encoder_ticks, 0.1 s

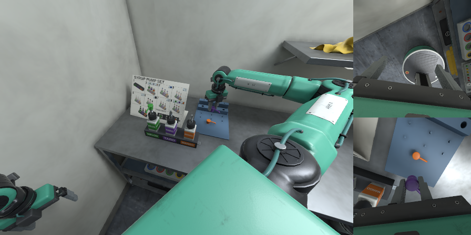R joints 76 98 -79 113 -90 85 39, 402 -571 177, 1 -1 -100, -40 -92 0, 28. L joints 53 53 -60 128 72 -102 68, 436 231 119, 0 0 -100, 0 -100 0, 110. Torso joints 681. Base. Head -40 44. Camera 116 -54 635, 55 -46 -70, -64 -77 0
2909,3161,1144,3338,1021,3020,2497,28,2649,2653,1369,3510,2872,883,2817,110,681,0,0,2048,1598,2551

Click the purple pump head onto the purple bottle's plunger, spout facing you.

2934,3107,1202,3375,1047,3105,2801,18,2649,2654,1369,3510,2872,883,2817,110,681,0,0,2048,1598,2551
